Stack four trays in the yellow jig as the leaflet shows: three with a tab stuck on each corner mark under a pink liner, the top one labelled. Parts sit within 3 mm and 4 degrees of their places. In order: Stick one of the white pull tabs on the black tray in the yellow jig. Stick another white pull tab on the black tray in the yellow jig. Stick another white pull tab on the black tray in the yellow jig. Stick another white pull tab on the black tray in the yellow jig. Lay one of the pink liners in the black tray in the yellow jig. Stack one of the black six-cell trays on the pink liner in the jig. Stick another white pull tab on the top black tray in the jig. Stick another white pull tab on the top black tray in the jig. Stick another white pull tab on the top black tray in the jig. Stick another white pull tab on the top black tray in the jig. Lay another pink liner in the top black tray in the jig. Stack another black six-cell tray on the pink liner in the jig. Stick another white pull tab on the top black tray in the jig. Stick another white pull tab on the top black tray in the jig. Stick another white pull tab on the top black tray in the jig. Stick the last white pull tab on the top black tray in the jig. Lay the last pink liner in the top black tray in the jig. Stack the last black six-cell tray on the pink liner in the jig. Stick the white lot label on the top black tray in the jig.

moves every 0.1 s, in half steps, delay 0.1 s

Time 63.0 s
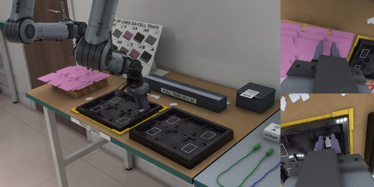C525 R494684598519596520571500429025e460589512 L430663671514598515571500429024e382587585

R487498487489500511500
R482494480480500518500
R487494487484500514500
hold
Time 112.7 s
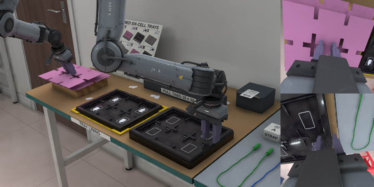C525 R550672512500600500569500428033e472592512 L410663660524594525573500432026e366572571

L568496435e491472473
L572498432e498478478
L574500428e498484484
L572500430500502500500e496494496
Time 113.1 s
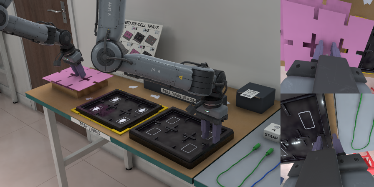C525 R550672512500600500569500428033e472592512 L425662645524594524572500431026e365567566

L572500432e498502504
L572500432e500512514
L572502430e515516508
L572500430500502500500e521520508
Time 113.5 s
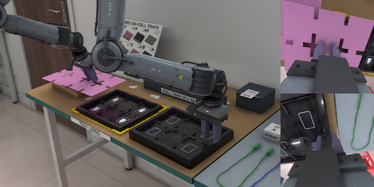C525 R550672512500600500569500428033e472592512 L441662629524594524572500430026e365569567

L574500432e522526517
L568504435e523536529
L559514444e525536531
L549528453e527534531
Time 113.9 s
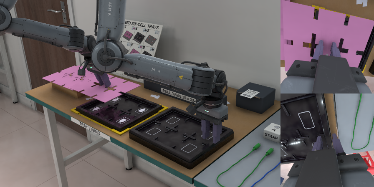C525 R550673512500600500569500428033e472592512 L456662614525594524571499430026e370576572

L545548457500502500500e532536534
L545562457e538538540
L536554466e535528528
L523536478e527514509
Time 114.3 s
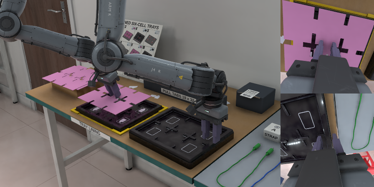C525 R550672512500600500569500428033e472592512 L466673604524594525571500429026e378583579

L510518487
hold
hold
hold
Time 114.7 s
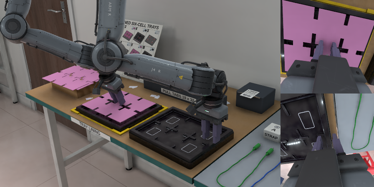C525 R550672512500600500569500428033e472592512 L468677602525594524571500429026e380584579

L500512502
L498522502500500502500
L500520500
L500516498
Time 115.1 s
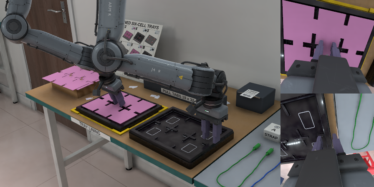C525 R550673512500600500569500428033e472592512 L467680602524594524571500429026e381584580

L500510500
L498506500500500500507
L500502500
hold
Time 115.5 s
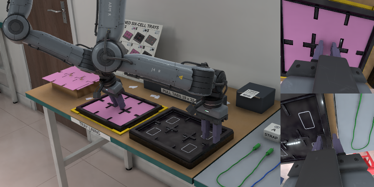C525 R550672512500600500569500428033e472592512 L467682602524594524571500429026e382585580

hold
hold
hold
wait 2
R500514500 L497486506
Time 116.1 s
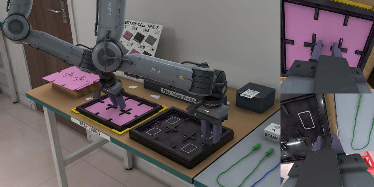C525 R550672512500600500569500428033e472592512 L467682602524594524570500429033e382585580

R500526500 L492472515500500500491
R500528500 L478468534498500502500
R500520502 L468470557
R500512502 L460470574498500502500
